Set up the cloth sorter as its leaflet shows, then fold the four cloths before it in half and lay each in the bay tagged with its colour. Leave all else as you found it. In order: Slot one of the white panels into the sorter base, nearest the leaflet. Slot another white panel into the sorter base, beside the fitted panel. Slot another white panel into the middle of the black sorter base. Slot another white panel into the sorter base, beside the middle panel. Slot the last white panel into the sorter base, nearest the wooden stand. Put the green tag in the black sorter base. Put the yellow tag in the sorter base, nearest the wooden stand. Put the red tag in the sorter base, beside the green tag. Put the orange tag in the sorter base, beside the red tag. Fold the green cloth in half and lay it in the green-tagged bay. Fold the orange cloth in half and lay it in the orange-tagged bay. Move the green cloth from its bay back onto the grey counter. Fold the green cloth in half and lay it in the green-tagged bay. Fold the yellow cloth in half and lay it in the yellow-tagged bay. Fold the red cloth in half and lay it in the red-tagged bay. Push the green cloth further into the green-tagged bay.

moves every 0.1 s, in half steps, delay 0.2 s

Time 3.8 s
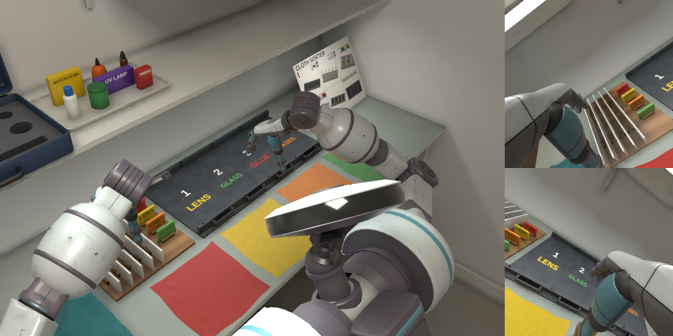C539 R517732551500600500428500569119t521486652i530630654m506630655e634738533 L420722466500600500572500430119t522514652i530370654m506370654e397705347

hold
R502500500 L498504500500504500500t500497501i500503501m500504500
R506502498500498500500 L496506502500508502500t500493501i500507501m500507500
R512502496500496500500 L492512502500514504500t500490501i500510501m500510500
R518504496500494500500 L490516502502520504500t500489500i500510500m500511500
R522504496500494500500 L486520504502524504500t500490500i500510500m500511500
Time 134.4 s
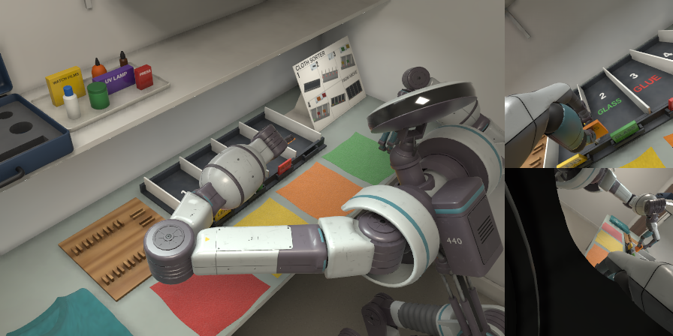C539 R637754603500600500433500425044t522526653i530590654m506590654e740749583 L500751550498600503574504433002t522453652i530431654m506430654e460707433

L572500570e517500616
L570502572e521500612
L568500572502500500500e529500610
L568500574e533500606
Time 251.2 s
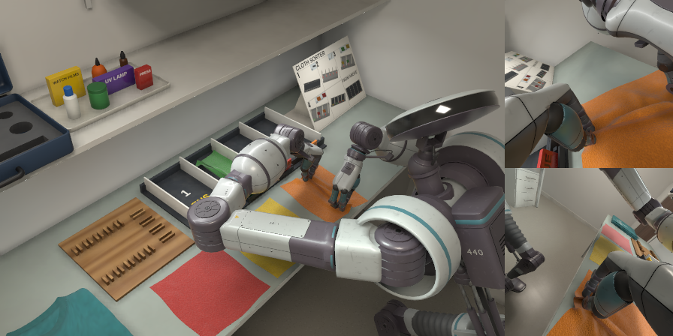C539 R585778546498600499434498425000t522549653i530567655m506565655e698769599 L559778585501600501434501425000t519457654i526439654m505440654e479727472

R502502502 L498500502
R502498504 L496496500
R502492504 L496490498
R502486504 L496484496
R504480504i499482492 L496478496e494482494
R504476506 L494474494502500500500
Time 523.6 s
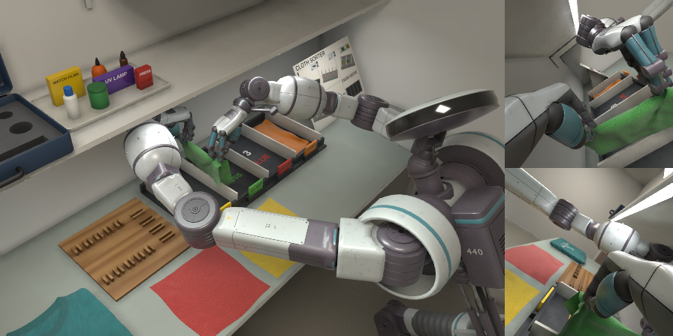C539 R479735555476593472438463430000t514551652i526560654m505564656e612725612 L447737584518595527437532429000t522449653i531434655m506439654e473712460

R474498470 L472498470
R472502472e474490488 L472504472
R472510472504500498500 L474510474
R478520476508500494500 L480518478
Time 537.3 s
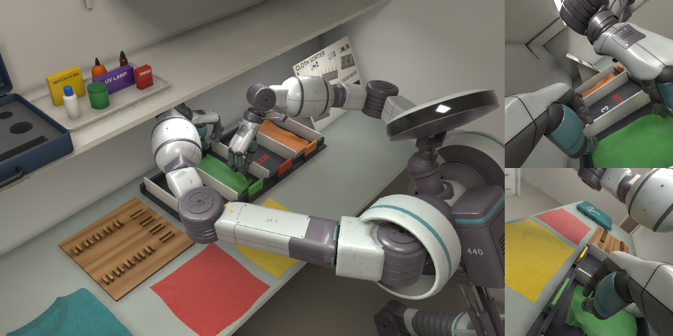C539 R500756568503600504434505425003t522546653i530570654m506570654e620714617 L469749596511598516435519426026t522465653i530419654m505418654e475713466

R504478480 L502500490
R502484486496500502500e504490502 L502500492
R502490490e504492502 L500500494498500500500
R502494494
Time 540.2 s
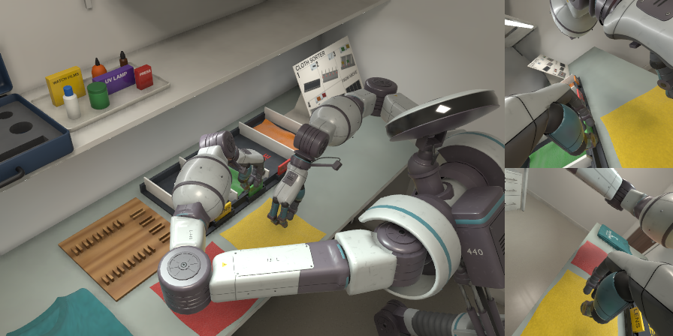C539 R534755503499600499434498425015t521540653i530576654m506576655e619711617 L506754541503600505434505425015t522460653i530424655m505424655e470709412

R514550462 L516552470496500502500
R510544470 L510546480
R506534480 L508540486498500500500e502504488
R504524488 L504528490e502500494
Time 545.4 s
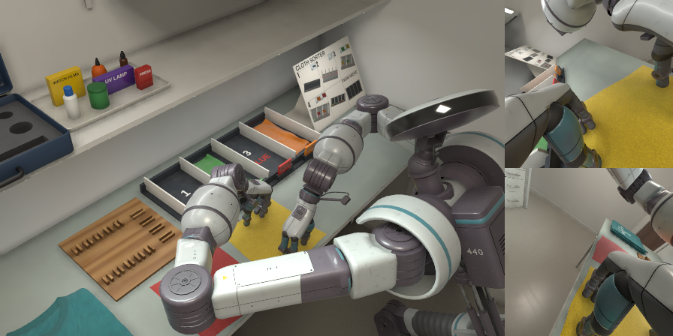C539 R541778493499600499434499425039t517508654i530568654m506568654e616727613 L512778533501600501434501425039t517491654i530432655m506432654e472717406

Rt503495500 L502504502
Rt503495500 Lt501495500
Rt503493499
Rt503492499
Rt503491499
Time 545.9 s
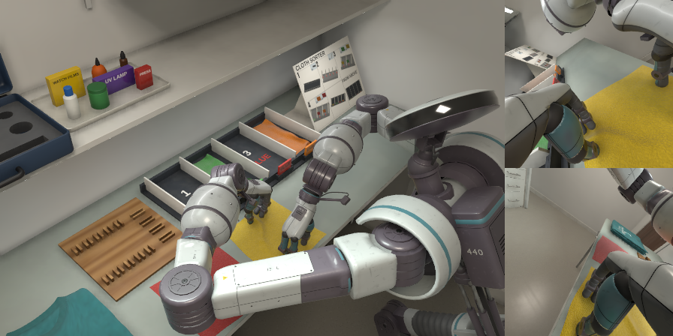C539 R541778493499600499434499425040t517507654i530567654m506568654e615727613 L511778533501600501434501425025t520477654i530432655m505432654e472717405

Rt500499499
Rt499502499
Rt498503500
hold
hold
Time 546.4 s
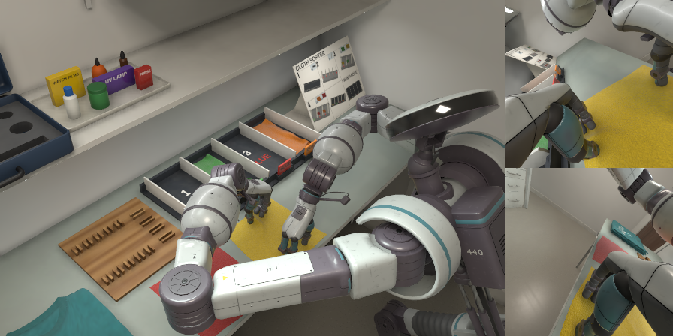C539 R541778493499600499434498425042t518505653i530567654m506568654e615727613 L511778533501600501434501425025t520477654i530432655m506432654e472717406

Rt500507500
Rt502521500
hold
hold
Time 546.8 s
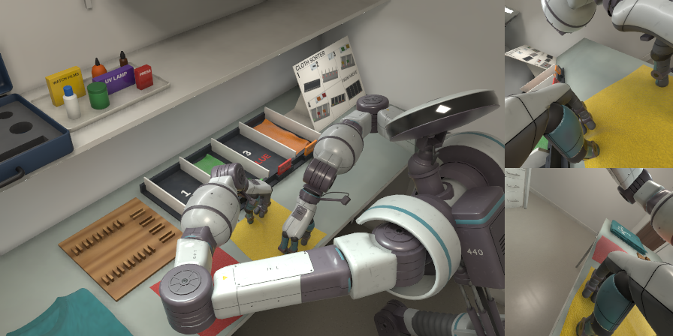C539 R541778493499600499434498425039t517508653i530567654m506568654e616727614 L511778533501600501434501425025t520477654i530432655m506432654e472717406

hold
hold
hold
hold
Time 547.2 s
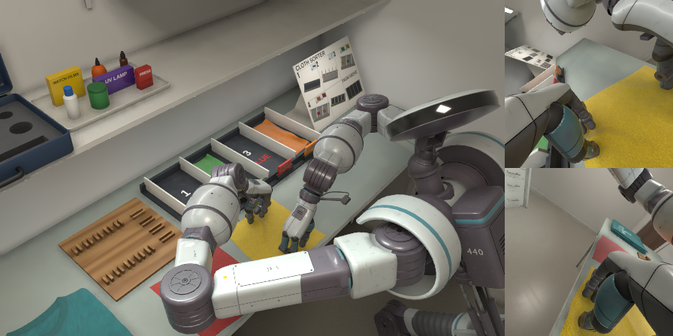C539 R541778494499600500434499425028t518519654i530568655m506568655e615726613 L512778533501600501434501425024t520476654i530432655m506432654e472717406

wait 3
R500504498 L500502500
hold
Lt501495500
Lt501494499
R498504500
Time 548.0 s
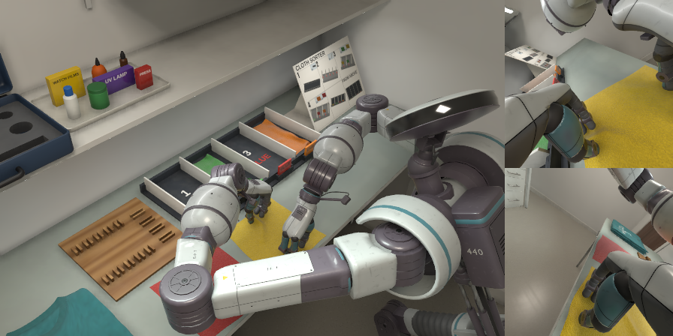C539 R541778493499600499434499425025t518523653i530568654m506568655e615726613 L511778533501600501434501425023t520475654i530432655m505432654e472717405

Lt501495499
Lt501492499
Lt500490501
Lt500490500
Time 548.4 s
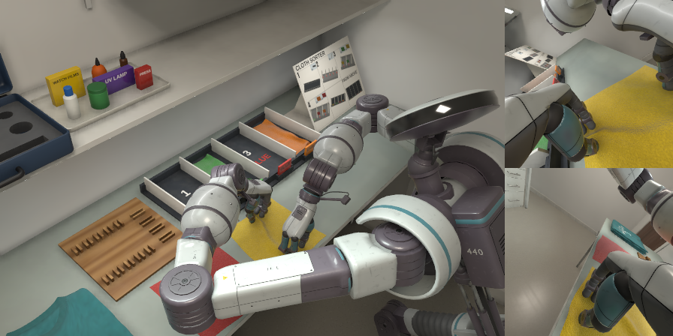C539 R541778493499600499434499425025t519523653i530568654m506568655e615726613 L512778533501600501434502425018t521471653i530432655m506432654e472717405

hold
hold
hold
hold
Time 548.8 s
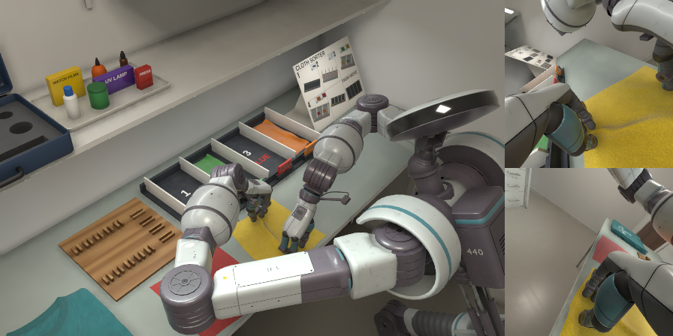C539 R541778493499600499434499425025t519523653i530568654m506568655e615726613 L512778533501600501434502425010t521462654i530432655m506432654e472717405

hold
hold
hold
hold
Rt501512501
Rt501513500
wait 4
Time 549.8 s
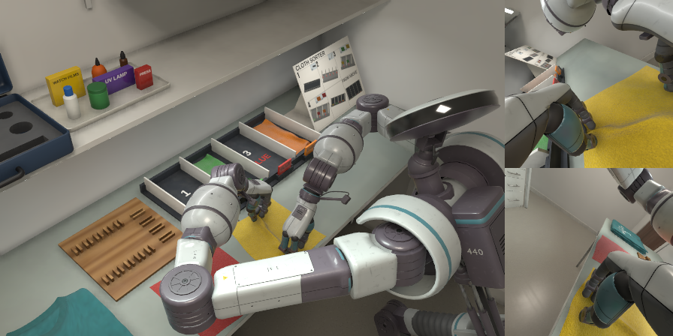C539 R541777494500600499434499425020t519527655i530568654m506568655e615726614 L512778533501600501434502425009t521462654i530432655m506432654e472717405

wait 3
R498502498
R498498498
R500490498
R500484500t500502500e498484502
R494482496500500500500
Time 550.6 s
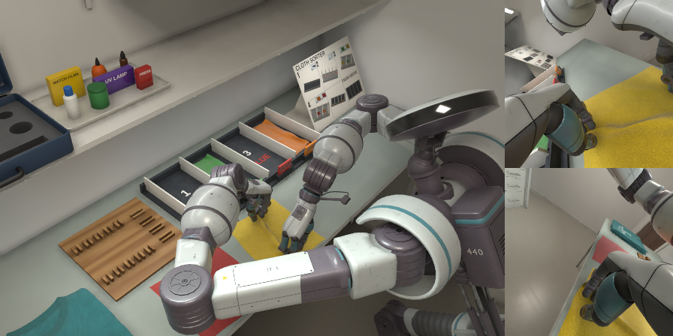C539 R541777493499600499434499425013t520534654i530568654m506568655e615726613 L512778533501600501434502425009t521461654i530432655m505432654e472717405

R488482490
R486488488 Lt500498500
R486494490
R488496492
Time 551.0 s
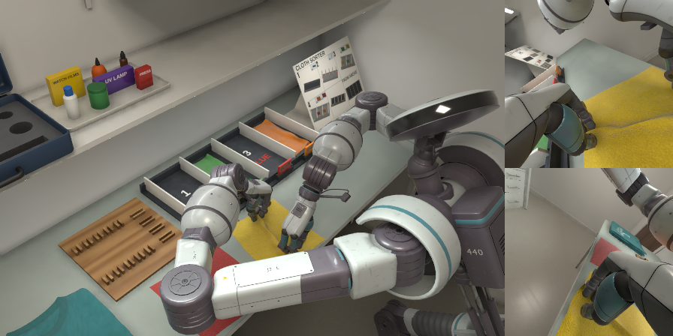C539 R540774492499600499434499425011t520536654i530568654m506568655e613723613 L512778533501600501434502425009t521461654i530432655m506432654e472717405

R492498494
R496500496
hold
hold
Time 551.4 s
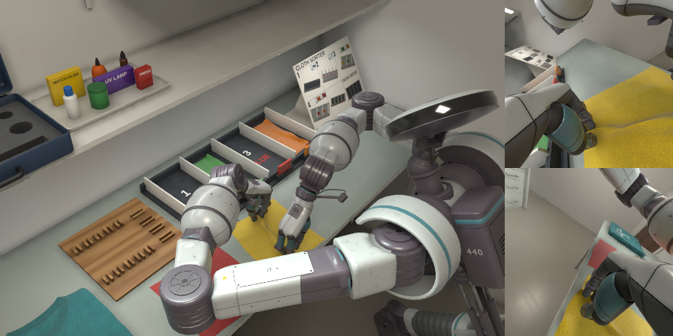C539 R538773490499600499434499425011t520536654i530568654m506568655e610723612 L512778533501600501434502425008t521460654i530432655m506432654e472717405

hold
Rt499486500
Rt498480501
Rt498479500
Rt498481499
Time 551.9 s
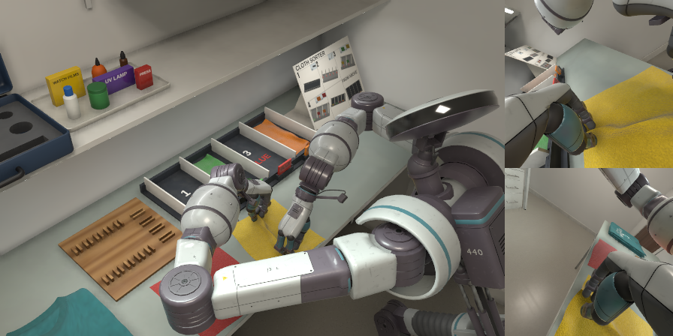C539 R538773490499600499434499425014t519534654i530568654m506568655e610723611 L512778533501600501434502425008t521460654i530432655m506432654e472717405

hold
hold
hold
hold
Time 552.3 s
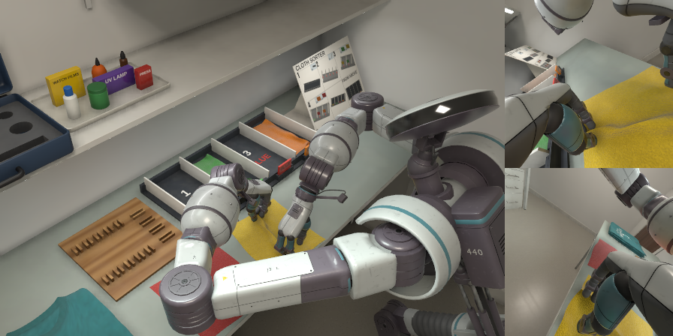C539 R538773490499600499434499425038t517510654i530568654m506568655e610723611 L512778533501600501434502425008t521460654i530432655m506432654e472717405

hold
Rt500501500
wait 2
R498500500
R496500498
R494502494
R494502492
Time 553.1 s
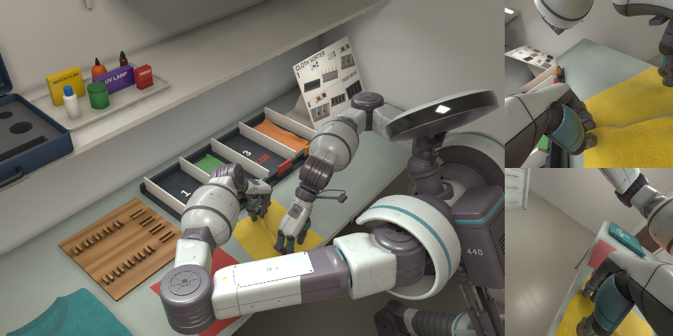C539 R538773490499600499434499425040t517508653i530568654m506568655e610723611 L512778533501600501434502425008t521460654i530432655m506432654e472717405

R494504492
R494506494
R496512496
R500514500
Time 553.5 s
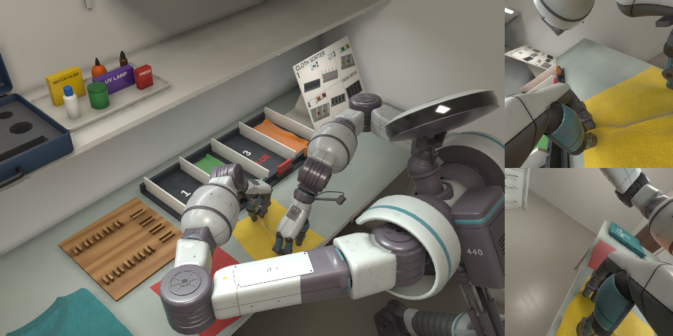C539 R536773488499600499434499425040t517508653i530568654m506568655e608724610 L512778533501600501434502425008t521460654i530432655m506432654e472717405

R502514504
R504514506
R502514504
R502512502
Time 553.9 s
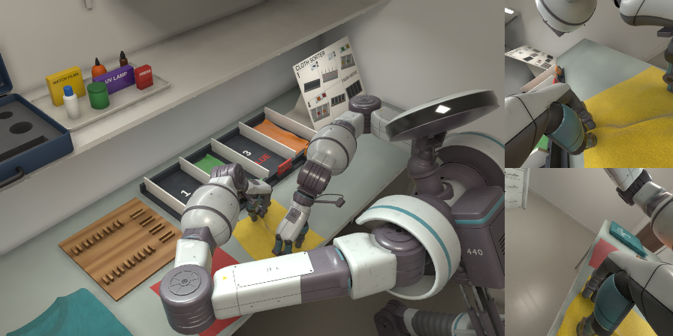C539 R536776488499600499434499425039t517508653i530567654m506568654e608726610 L512778533501600501434502425008t521460654i530432655m506432654e472717405

R500508500
R500506500
hold
Ri501502501
hold
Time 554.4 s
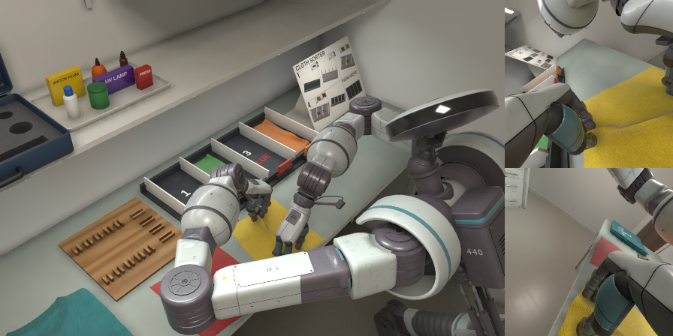C539 R536778489499600499434499425039t517508653i530567654m506568654e609727610 L512778533501600501434502425008t521460654i530432655m506432654e472717405

Ri501503501
Rt502515500
Rt502518501i500504501
Rt502520500i499504501
R500506498500500500500t502521499
Rt502523498i498501501
Rt502522498i499500500
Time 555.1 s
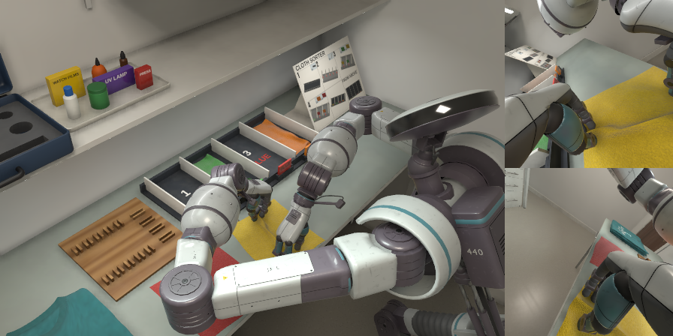C539 R537778489500600499434499425032t517516654i530570655m506568655e609727610 L512778533501600501434502425008t521460654i530432655m506432654e472717405

Rt502521497i500499500
Rt503516498i501500500
Rt504514498i502501500
Rt504513498i502502500
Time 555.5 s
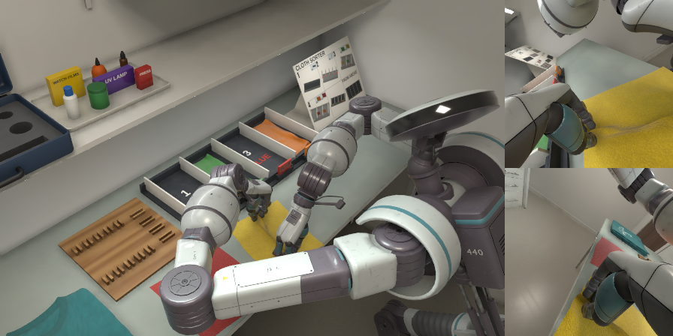C539 R537778489500600499434499425006t519541652i529567654m506568654e608727610 L512778533501600501434502425007t521459654i530432655m505432654e472717405

Rt504511498i502502501
hold
hold
Ri498499500
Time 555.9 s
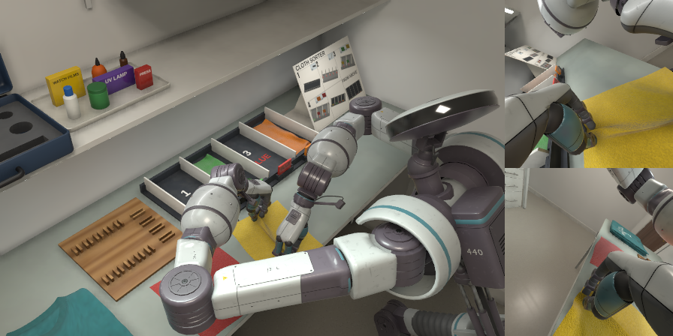C539 R537778489499600499434499425000t522551651i531570655m506569655e609727610 L512778533501600501434502425008t521460654i530432655m506432654e472717405

Rt499495502i498498500m500498500 Lt500496500i500502500m500501501
Rm500494500 Lt500492500i500506500m500504501
Ri500499499 Lm500505500
Rt500498500m500494499 Lt501491499i500506499m500506499
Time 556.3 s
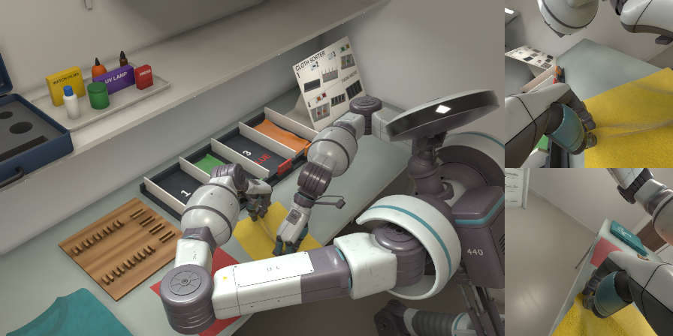C539 R537778489499600499434499425000t522550653i530568655m506568655e609727610 L512778533501600501434502425007t521459654i530433655m505432655e472717405

Rt500505498i500495498m500498498 L500502502t501491499m500505499
Rt501515495i499489496m500496497 Lt500490499
Rt502523491i499483494m501494496 Lt501490497i500506498
Rt503525490i499482493 Lt502479493i499512495m501506497
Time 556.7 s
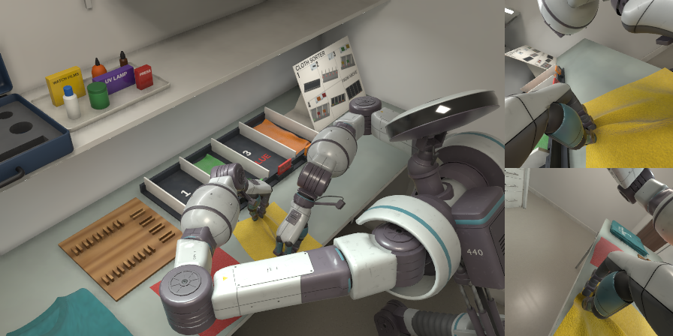C539 R537778489499600499434499425000t522548653i530567654m506563654e608727610 L512778533501600501434502425000t521455655i530437655m505437655e472717405

Lt503470488i499519492m501510495
Lt503468487i498520491
hold
Li492516493
